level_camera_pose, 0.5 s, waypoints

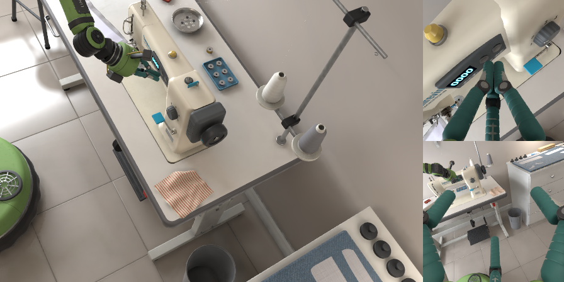R -586 856 294, 97 7 23, 24 -33 -91, 102. L 8 1041 782, 76 64 10, 20 -9 -98, 2. Camera 2021, 15 86 48, 99 -17 0
R353714323597507523524467409102 L502760445576564510520491402002

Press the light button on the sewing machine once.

L503760446576564510520491402000
